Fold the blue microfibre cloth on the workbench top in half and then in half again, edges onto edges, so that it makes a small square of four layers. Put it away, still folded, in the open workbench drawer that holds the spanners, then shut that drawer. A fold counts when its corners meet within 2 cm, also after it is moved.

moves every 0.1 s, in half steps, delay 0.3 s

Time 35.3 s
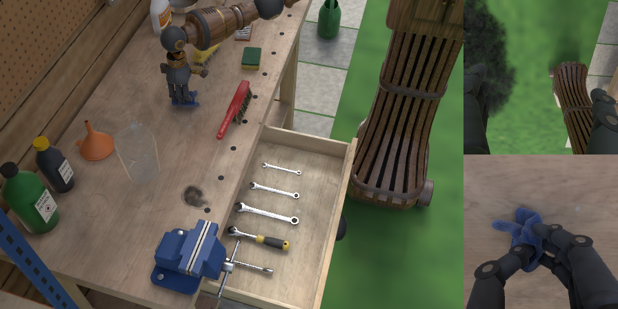C551 R448776536500600500482500402005t500486645i523500646m500508647r477502646e520726581 L716723461500600500405500532126t500576645i523426647m500426647r477426647e761623521

R500498503 L497500500
R498500501
L498500497
hold
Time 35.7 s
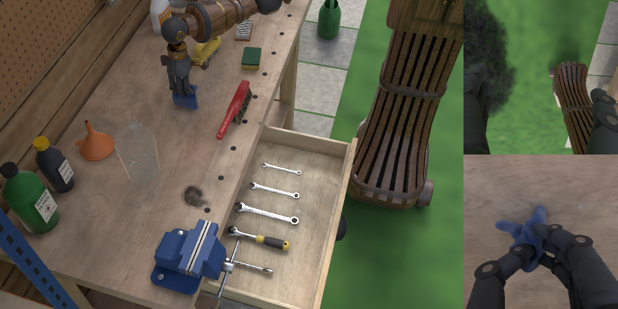C551 R449773538500600500482500402005t500486645i523500646m500508647r477502646e519725586 L717723461500600500405500532126t500576645i523426647m500426647r477426647e761623522

hold
hold
hold
R500500497500498500500
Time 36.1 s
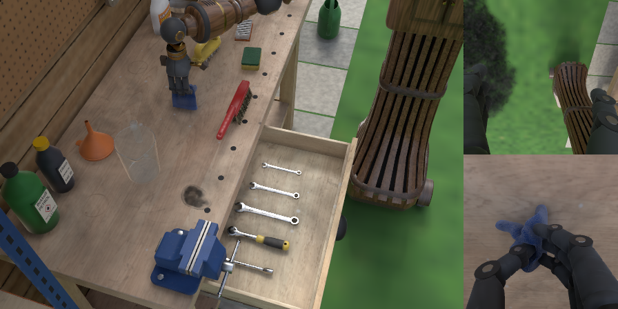C551 R448773538500600500482500402005t500486645i523500646m500508647r477502646e519725586 L716723460500600500405500532126t500576645i523426647m500426647r477426647e760623521

R502502499
R501510509
R502518520
R505524534
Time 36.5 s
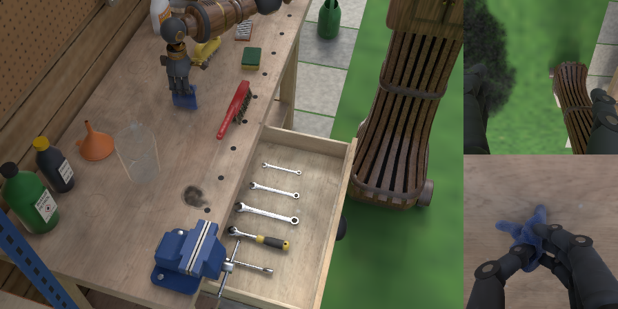C551 R448773538500600500482500402005t500486645i523500646m500508647r477502646e519725586 L716723461500600500405500532126t500576645i523426647m500426647r477426647e760623521

R507524540 L500498503
R508522541 L501498502
R507522537499502498500 L502500499
R507524530497502500500
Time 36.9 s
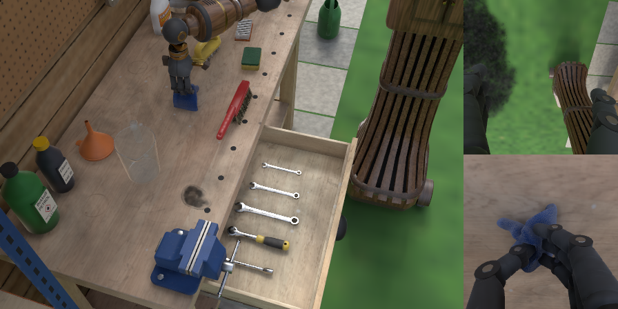C551 R449777544500600501482501402005t500486645i523500646m500508647r477502646e519726591 L716723461500600500405500532126t500576645i523426647m500426647r477426647e761623521

R506526525496500501500
R504530519
R502530513497500500500
R500528507496500501500 L500500500
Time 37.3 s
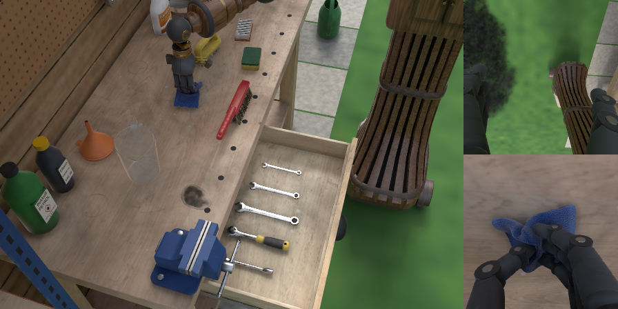C551 R451783550500600499482499402005t500486645i523500646m500508647r477502646e519725602 L716723461500600500405500532126t500576645i523426647m500426647r477426647e761623521

R502526506
R502516506m500494498
L500498500
R500510503 L497500500
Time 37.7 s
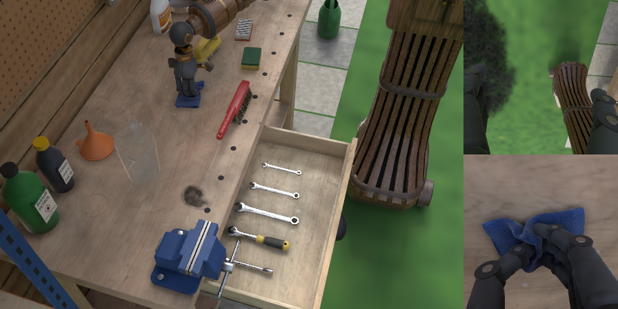C551 R451788552500600497483497402004t500486645i523500646m500508647r477502646e519725607 L716723461500600500405500532126t500576645i523426647m500426647r477426647e761623522

hold
hold
Rt500502499i500504500m500499499r500505500
Rt500492500i500517501m500511500r500517501
